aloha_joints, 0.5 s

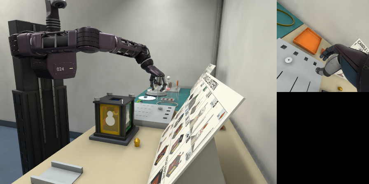R joints 96 -14 -101 66 63 -73 82, 539 206 133, 0 0 -100, 100 9 0, 31, tips 13 17 104, 20 61 105, 5 61 105, -9 34 56, -18 33 50. Torso joints 641. Base. Camera 899 -564 287, -51 84 -20, 85 52 2
[1.675, -0.237, -1.766, 1.154, 1.103, -1.271, 1.430, 0.38, 0.013, 0.017, 0.104, 0.020, 0.061, 0.105, 0.005, 0.061, 0.105, -0.009, 0.034, 0.056, -0.018, 0.033, 0.050, 0.641, 0.000, 0.000, 0.000]

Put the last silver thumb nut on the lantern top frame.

[1.674, -0.238, -1.766, 1.151, 1.104, -1.271, 1.428, 0.38, 0.013, 0.017, 0.104, 0.020, 0.061, 0.105, 0.005, 0.060, 0.105, -0.009, 0.033, 0.055, -0.018, 0.033, 0.050, 0.641, 0.031, -0.030, 0.167]
